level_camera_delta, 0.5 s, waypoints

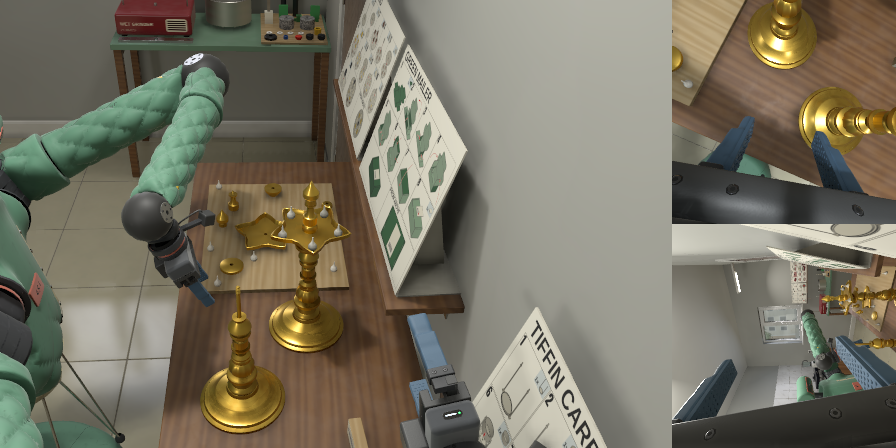R 123 553 499, -20 -7 98, 14 99 9, 110. L -213 891 973, 40 91 13, 32 0 -95, 64. Camera 1087, 3 59 80, 100 -5 0

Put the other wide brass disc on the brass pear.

R500500500 L519539654500428500509
